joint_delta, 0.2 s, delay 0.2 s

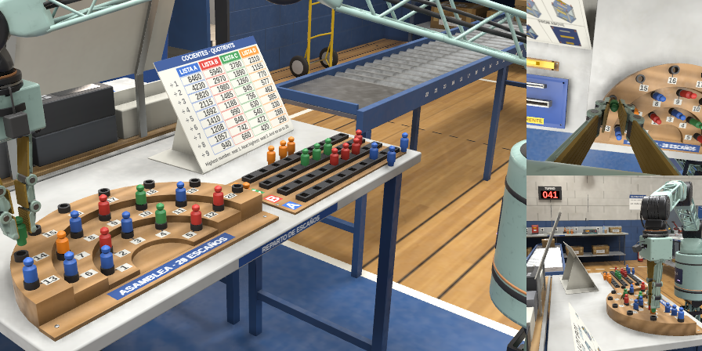R joints -53 67 38 0 76 53, 686 855 964, -1 -2 -100, 0 -100 2, 20. Torso joints 149. Base. Camera -308 1374 1487, 59 -71 -39, -76 -64 0

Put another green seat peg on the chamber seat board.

R501500515504475498491 B500500500
